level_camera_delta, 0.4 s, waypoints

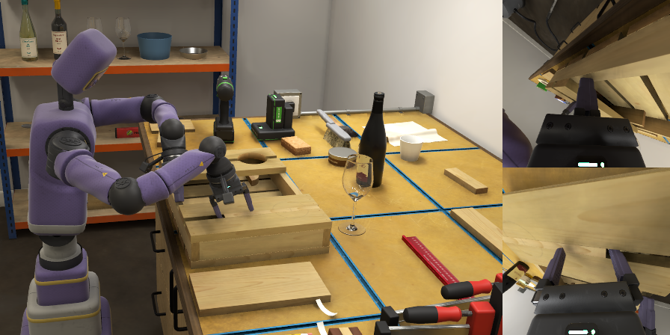R -10 705 1380, 32 94 9, -91 34 -26, 68. L -157 717 1473, 16 84 -52, 59 34 73, 0. Camera 803, 2 39 92, 100 -4 0

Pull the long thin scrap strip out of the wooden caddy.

R510492502500500500500 L496507498501500501501
